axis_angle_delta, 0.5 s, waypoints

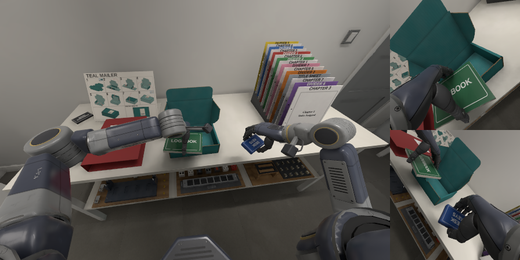R 430 -271 963, 15 9 -98, 85 49 18, 51, tips 14 18 124, 21 85 126, 5 84 125, -13 85 121, -28 84 110. L 499 2 929, 1 0 -100, -99 14 -1, 96, tips 14 16 121, 21 -111 122, 4 -109 124, -12 -110 120, -28 -102 103. Base. Head -5 44. Camera 115 -8 1374, 71 -6 -70, -8 -100 0

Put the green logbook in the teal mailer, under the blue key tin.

right position: -0.1 0.0 0.0; rotation: 0.30 0.86 0.41 0.1; gripper: 3.6; thumb: -0.1 2.2 -0.5; index: 0.0 -0.3 0.1; middle: 0.1 -1.5 -0.3; ring: 0.0 -0.4 0.0; little: 0.0 0.0 0.0
left position: 2.6 -5.0 -1.5; rotation: 0.01 0.00 1.00 10.6; thumb: 0.1 -3.2 0.6; index: -0.1 1.6 0.5; middle: 0.0 1.0 0.2; ring: 0.0 0.4 0.1; little: 0.0 0.0 0.0
base: 0.0 0.0 0.0
